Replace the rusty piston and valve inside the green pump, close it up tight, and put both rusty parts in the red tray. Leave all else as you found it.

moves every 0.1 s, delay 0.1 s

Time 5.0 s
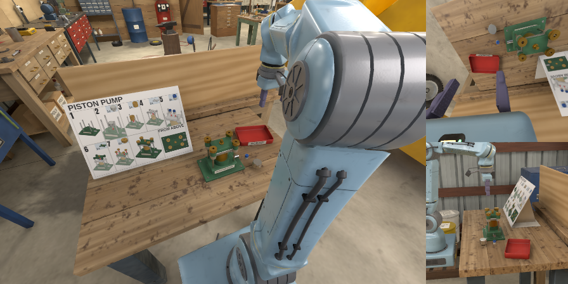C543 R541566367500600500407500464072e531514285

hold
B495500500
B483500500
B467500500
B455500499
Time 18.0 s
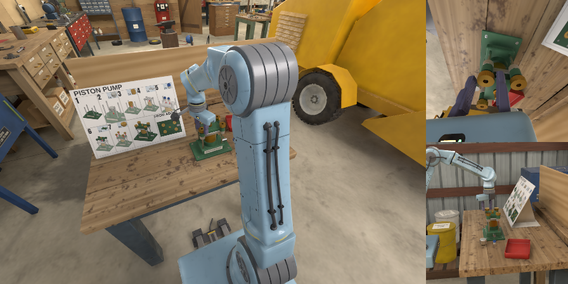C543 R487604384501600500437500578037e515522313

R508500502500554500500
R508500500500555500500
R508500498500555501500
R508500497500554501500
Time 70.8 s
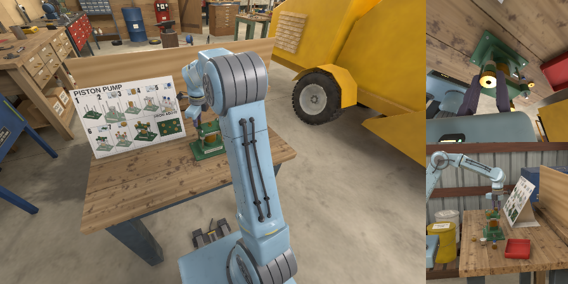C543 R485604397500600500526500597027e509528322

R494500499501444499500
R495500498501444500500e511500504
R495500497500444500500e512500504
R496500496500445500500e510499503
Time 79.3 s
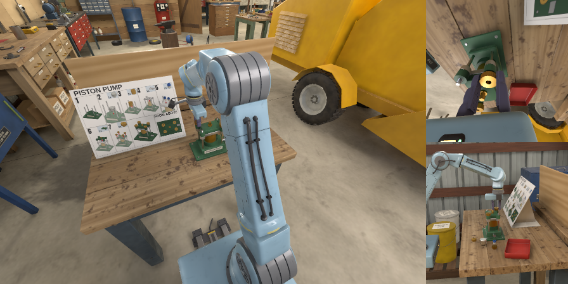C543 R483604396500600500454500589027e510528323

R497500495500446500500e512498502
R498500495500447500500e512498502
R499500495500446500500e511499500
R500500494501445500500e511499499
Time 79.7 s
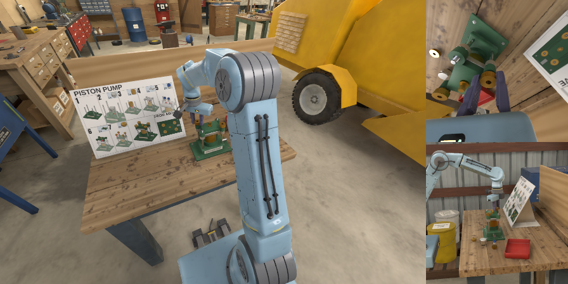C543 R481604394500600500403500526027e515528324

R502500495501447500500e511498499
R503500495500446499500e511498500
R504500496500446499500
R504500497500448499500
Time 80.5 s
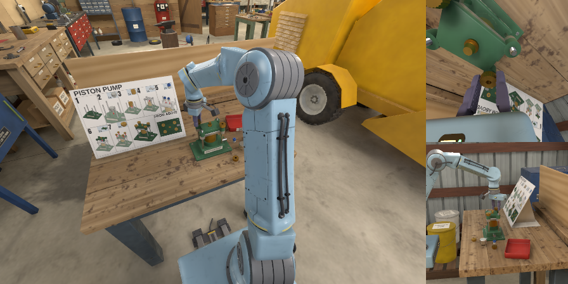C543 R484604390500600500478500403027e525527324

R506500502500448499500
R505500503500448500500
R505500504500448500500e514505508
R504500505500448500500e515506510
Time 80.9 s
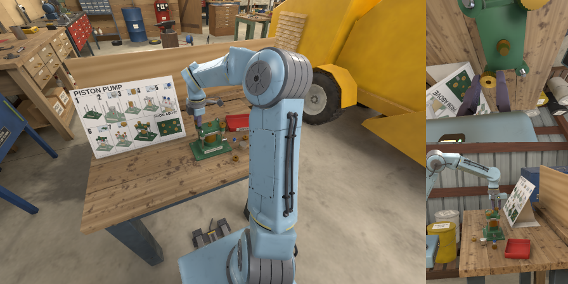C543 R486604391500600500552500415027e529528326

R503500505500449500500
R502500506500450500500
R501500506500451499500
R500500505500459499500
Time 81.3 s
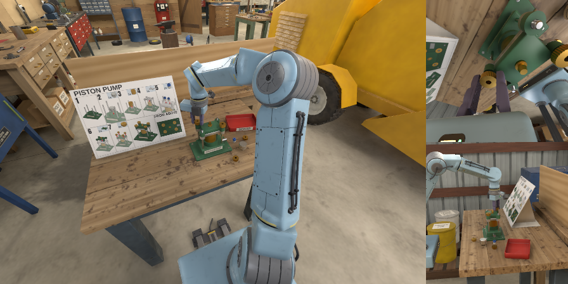C543 R488604393500600500597500476027e535530330

R500500503500477500500
R500500501500492500500
hold
hold
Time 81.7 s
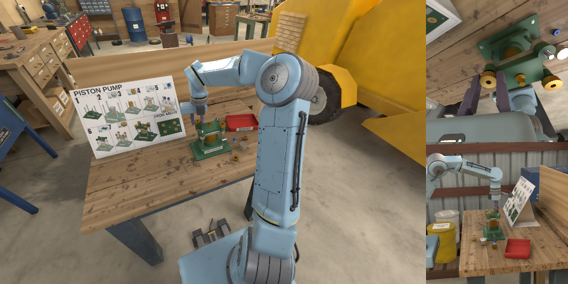C543 R488604394500600500599500515027e537532332

R500500500500501499510
hold
R500500500500500500500
hold
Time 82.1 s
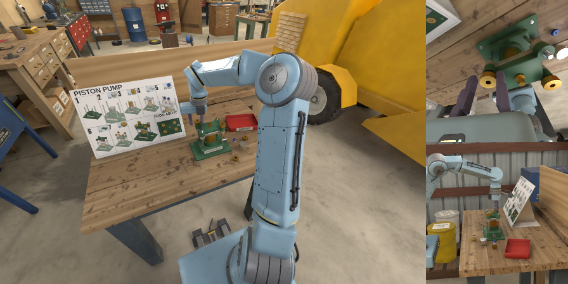C543 R488604394500600500599500515035e537532332

R500500499500503500500
R502500498500513500500
R504500496500525500500
R502500494500539501500
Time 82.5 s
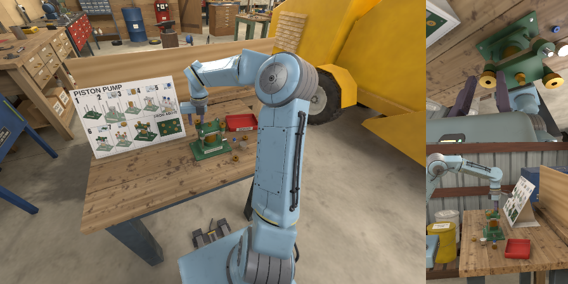C543 R488604394500600500600500506037e536531331

R499500493500548501500
R497500493500552500500
R495500494500552500500
R494500495500552500500
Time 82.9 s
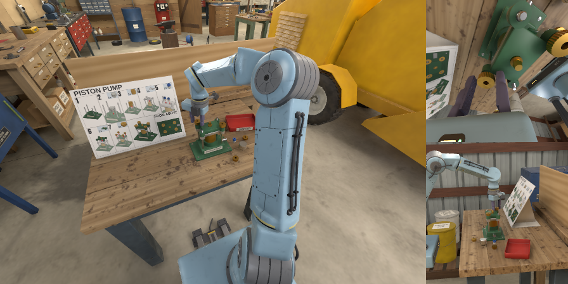C543 R488604391500600500587500451037e532528327

R493499496500552500500e490497494
R493500497501551500500
R492500499501553500500
R491499500500553501500
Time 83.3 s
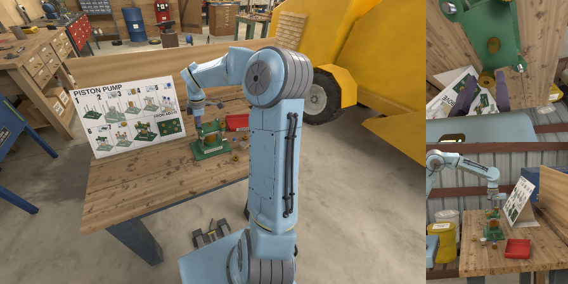C543 R485604389500600500518500402037e527527324

R492500502500552501500
R493500503500553500500
R494500504500552500500
R495500506500552500500
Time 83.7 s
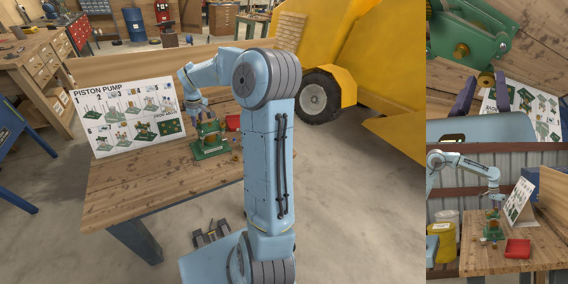C543 R482604390500600500442500419037e522526323

R496500507500553500500
R497501508500555500500
R499500508500554501500
R500500508500555501500
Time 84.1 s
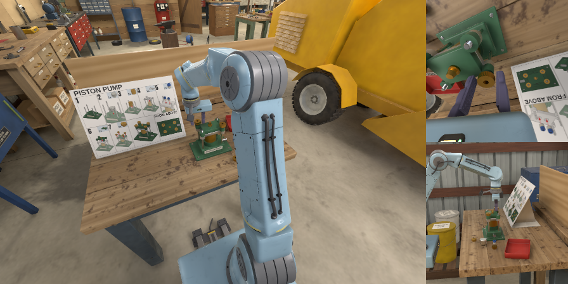C543 R480604393500600500401500485037e516527323

R502500508500554500500
R504500508500554500500e494503503
R506500506500554501500
R507500505500555501500
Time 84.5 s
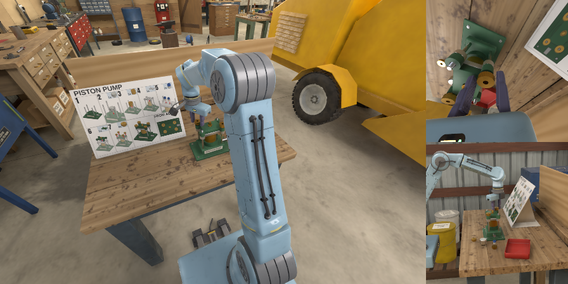C543 R481604396500600500422500563037e512528324

R507500504500554500500
R508500502499554500500
R508500500500555501500
R508500499500554500500
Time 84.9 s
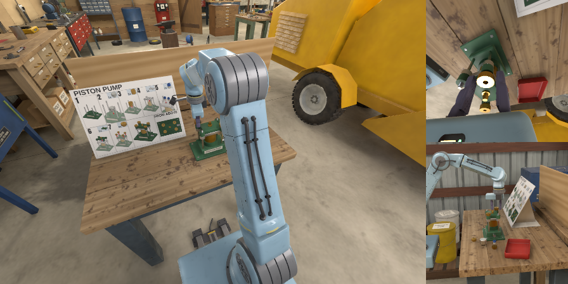C543 R484604398500600500494500600037e509529323

R508500497500554500500
R507501495500555500500
R506500494500554501500
R504500494500554501500
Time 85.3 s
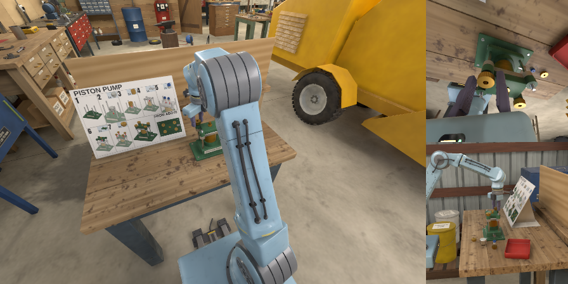C543 R487604397500600500570500572037e505528320

R503500493500552500500
R500500493500541500500
R498500495500529500481
R498500498500514500500
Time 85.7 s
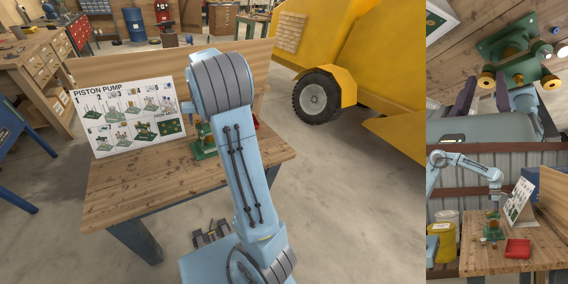C543 R489604394500600500600500506037e502527316

hold
hold
hold
hold
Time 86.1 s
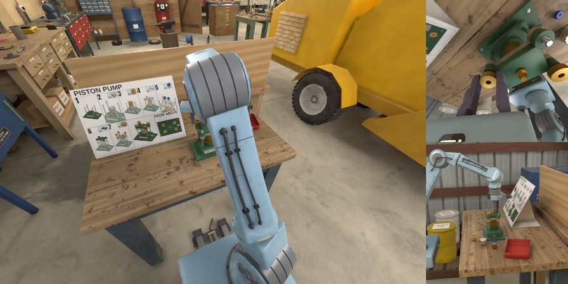C543 R488604393500600500600500493027e501527316

hold
hold
R500500502500481500500
R500499505500462500500
R499499505500452500500
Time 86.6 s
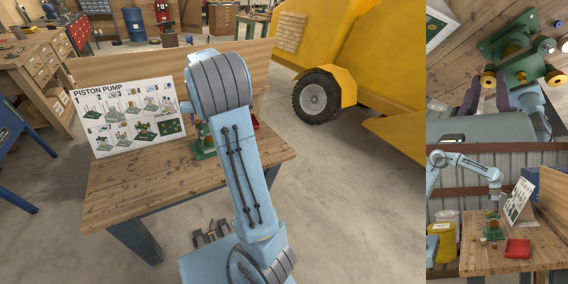C543 R488604394500600500599500512027e501527316

R497499506500448500500
R496499505500447500500
R495499504501446500500
R495499503501447500500
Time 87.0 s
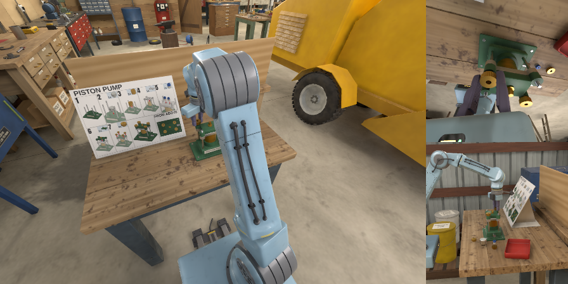C543 R486604396500600500562500579026e505528319

R494498502501446499500
R494498501500445499500
R494498500500445500500
R494498498500444500500
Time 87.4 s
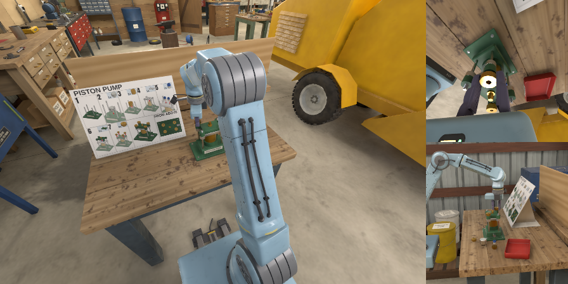C543 R484604397500600500484500599026e508528322

R495498497500444500500
R495498496500444500500
R496498495501445499500
R497498495501445500500
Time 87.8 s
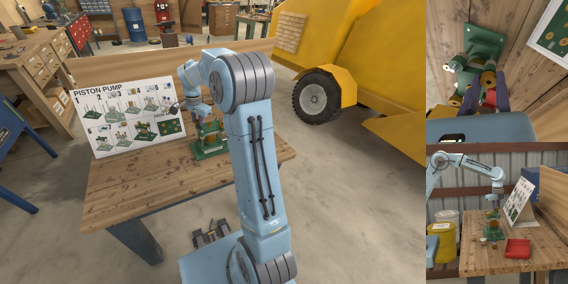C543 R482604395500600500416500554026e512528323

R499497494500446500500e513498501
R500497494500446499500
R501497494500446500500
R502497495500446500500
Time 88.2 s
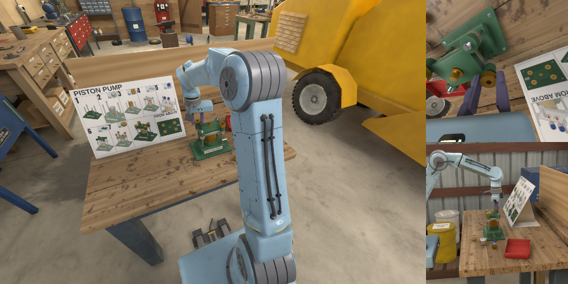C543 R481604393500600500403500475026e517527323

R503497495501447499500
R504497496501448499500
R505497497500449499500
R506497498500448500500
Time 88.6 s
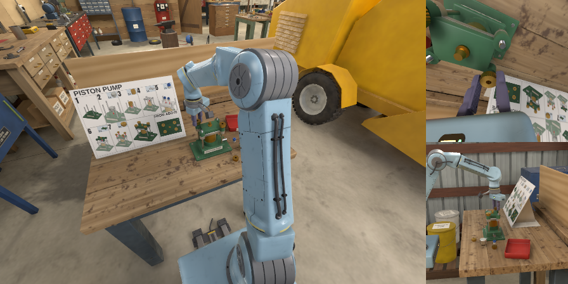C543 R483604391500600500442500419026e521526323

R506497499501447500500
R506497500501449500500
R506497501500449500500e514502505
R505496503500449499500e514503506
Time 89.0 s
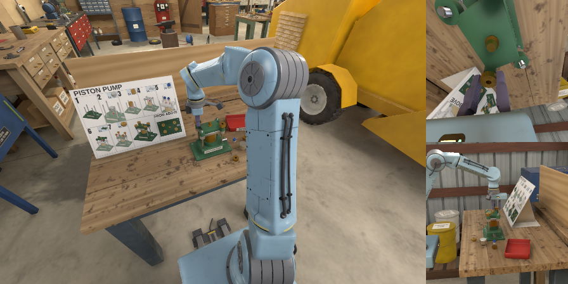C543 R485604390500600500526500403026e526527324

R505496504501448500500
R504496504501448500500
R503496505500449500500
R502496506500449500500
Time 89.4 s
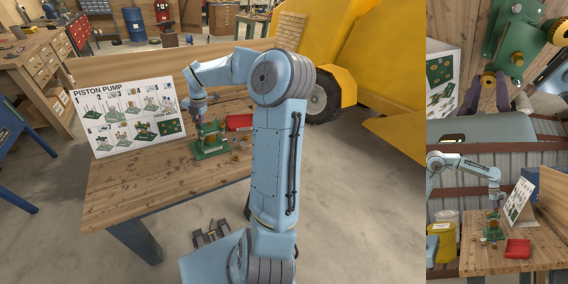C543 R487603392500600500586500449026e531528327

R501496506500452500500
R501501504499459500500
R500501502500476500500
R500500501500492500500
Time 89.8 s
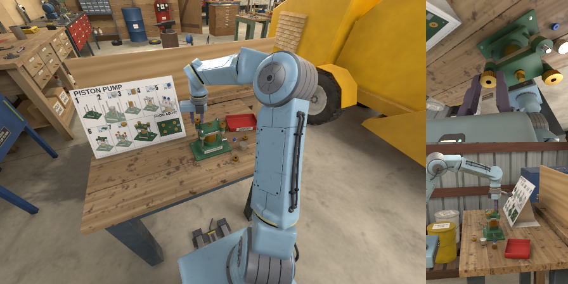C543 R488602394500600500599500512026e535531330

hold
hold
R500492500
R501483500500502500500e505499498
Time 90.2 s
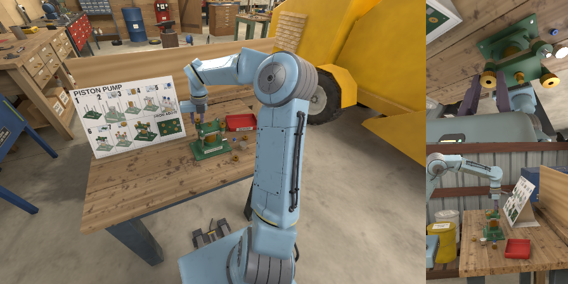C543 R488602394500600500599500515026e536531331

R505478499500508500500e506497495
R512479501500517500500
R520487501500531500500
R529499501500543500500
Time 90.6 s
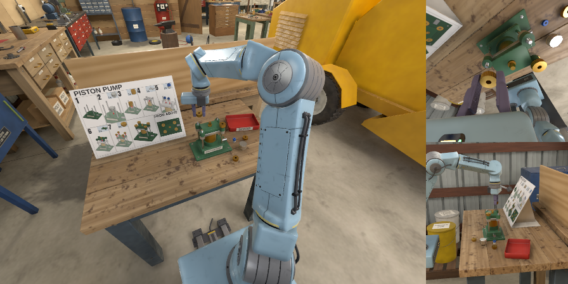C543 R491593394500600500600500496026e537529328

R534505501500550500500
R535506501500552500500
R535506501500553500500
R536506501501554500500
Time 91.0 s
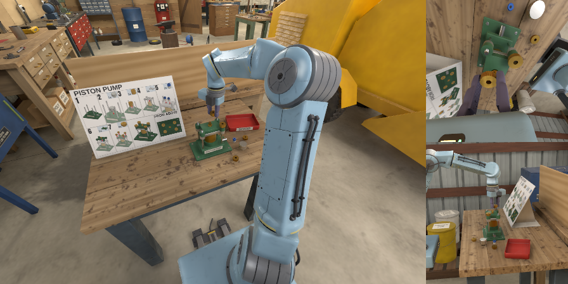C543 R506595394500600500570500428026e538526322

R535506501501554500500
R536506502500554500500
R535506502500553500500
R535506501500553500500
